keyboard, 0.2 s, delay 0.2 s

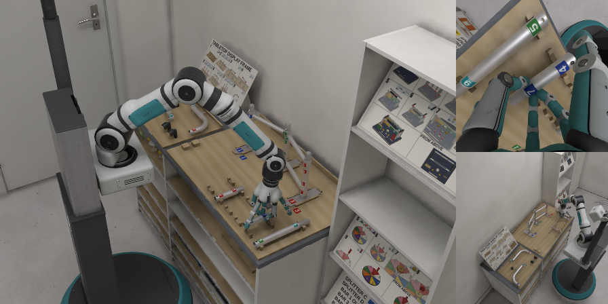R 147 1414 1468, -12 99 -9, -52 1 85, 17, tips 0 -20 146, 97 -32 141, 7 13 145, -7 14 145, -99 -32 140. Base. Camera 1488, 0 60 80, 100 -1 0

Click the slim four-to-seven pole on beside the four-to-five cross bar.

> a4 r27 w49 i2 q1 l7 x15 index -1 1 0 ring -1 0 0 little 2 1 1
